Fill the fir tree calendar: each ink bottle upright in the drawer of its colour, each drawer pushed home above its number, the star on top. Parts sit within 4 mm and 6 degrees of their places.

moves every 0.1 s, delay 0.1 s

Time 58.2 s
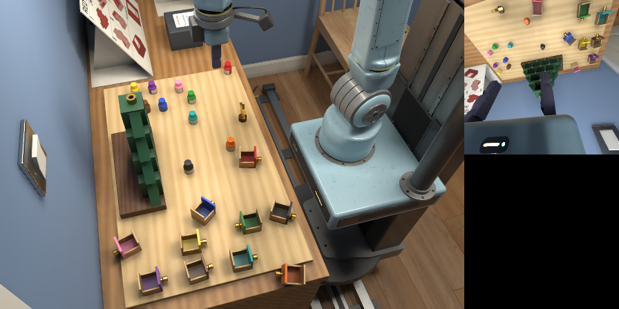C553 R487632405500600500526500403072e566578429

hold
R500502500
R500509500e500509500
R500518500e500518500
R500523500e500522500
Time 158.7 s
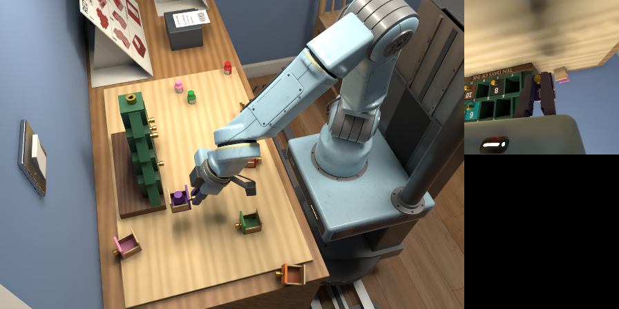C553 R474698374454588491520500402011e558601404

R492490549
R487492541
R482493531500500500500
R483496516
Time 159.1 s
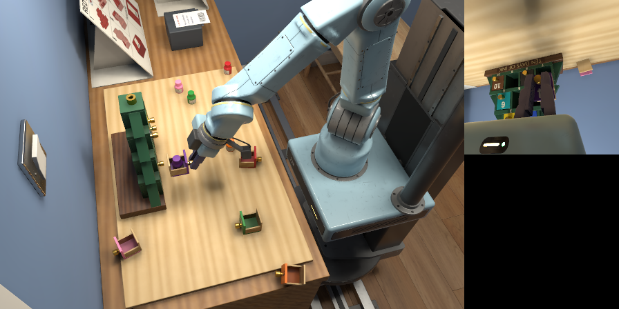C553 R470694394454588490521500402011e556599415

R487498504
R493500499
R497500500
hold
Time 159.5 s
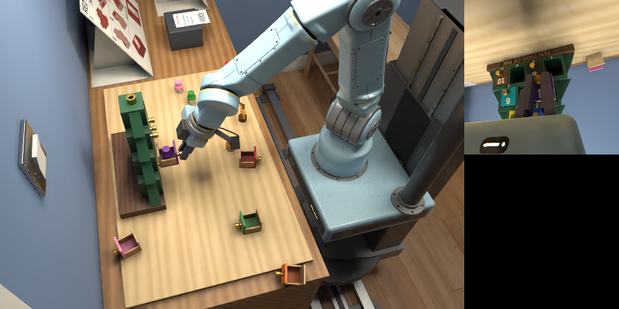C553 R465693396454588491521500402011e553599415

hold
R500500499
R499499499500499500500
R497499498500498500500
R496500498
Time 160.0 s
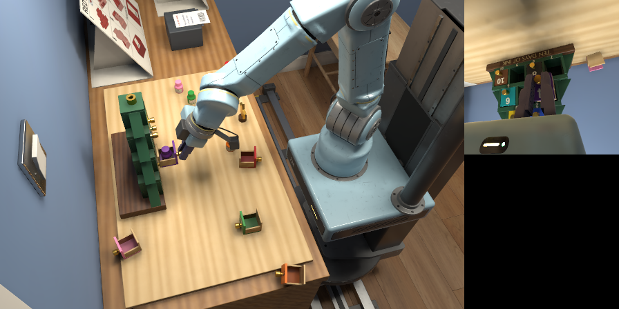C553 R464693396454588490522500402011e553599415

R495500499
R494500499
R494500498
R495500498
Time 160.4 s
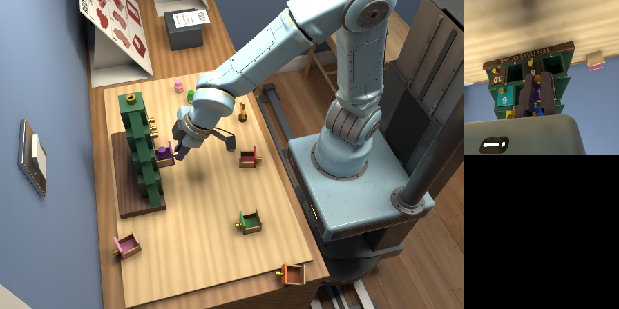C553 R462693396454588490522500403011e551600413

R495499499
R495499499
R494500499
R494500499
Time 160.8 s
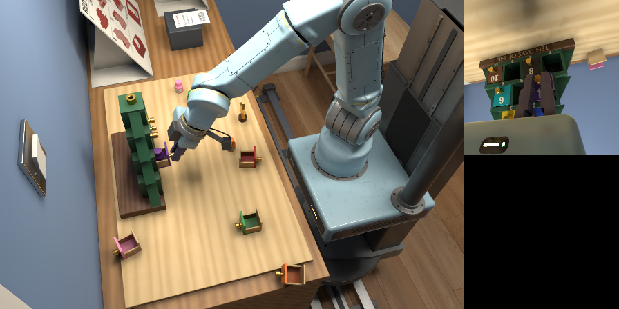C553 R460693395454588490522500403011e549601413

R494500498
R495500498
R495500498
R495500499
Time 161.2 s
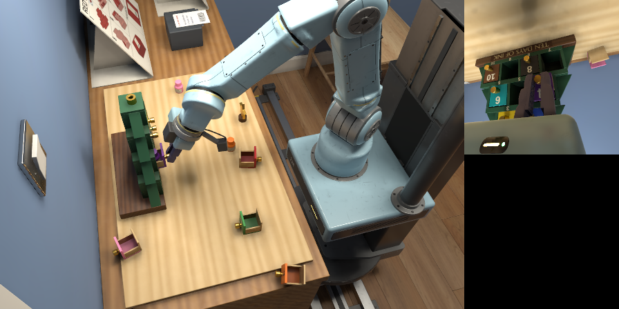C553 R458693394454588490522500403011e547602411

R495500499
R494500499
R494500498
R495500498
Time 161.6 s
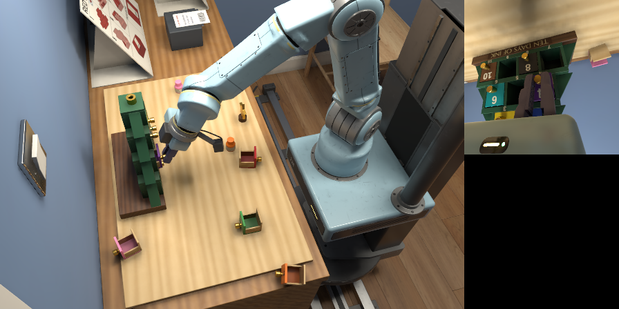C553 R455693394454588490522500403011e545602410

R495500499
R495500499
R496499499
R497499499
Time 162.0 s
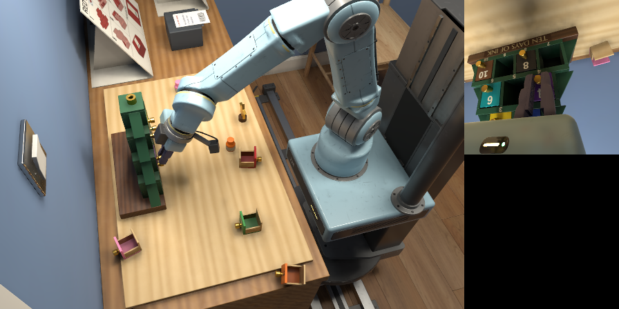C553 R453693393454588490522500403011e544603410

R500500500
hold
hold
hold
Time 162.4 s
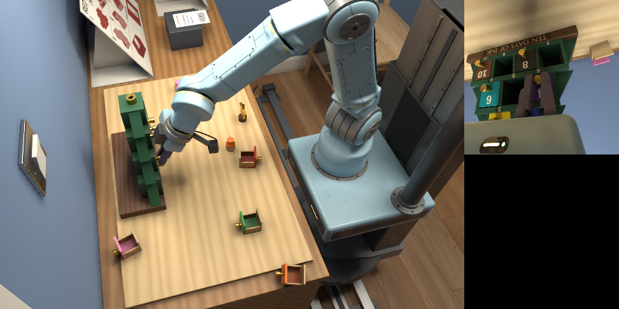C553 R453693393454588490522500403011e544603410

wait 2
R499500500
R499500500500500500510
hold
R499500500
hold
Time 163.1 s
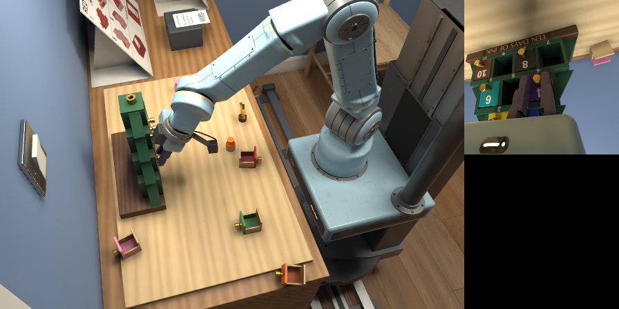C553 R453693393454588490522500403021e544603410

hold
R502500499
R505500499
R511499501
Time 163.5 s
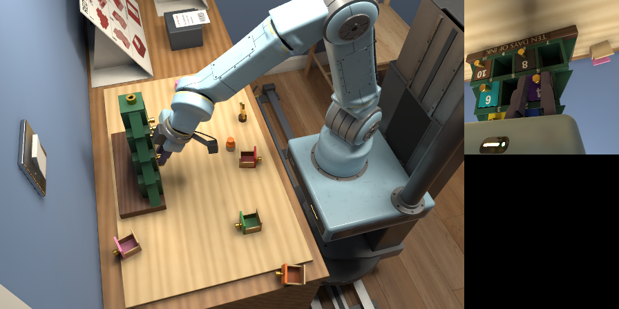C553 R453693393454588490522500403021e545603410

R519498505500501498500
R533499509501504493500
R546502512503506488528
R553504513503507485500
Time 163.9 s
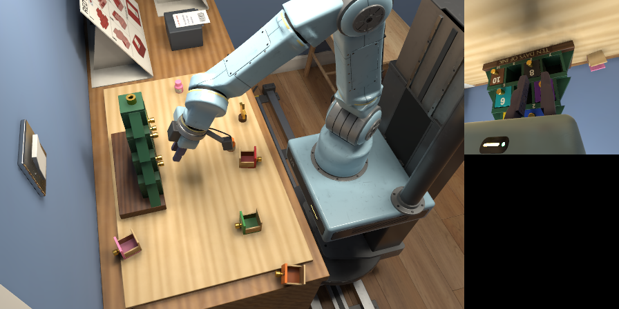C553 R467693396462592493518500402021e553600413

R556506514502508484500
R556507513502508484500
R555509512502508484500
R551513511501507485500
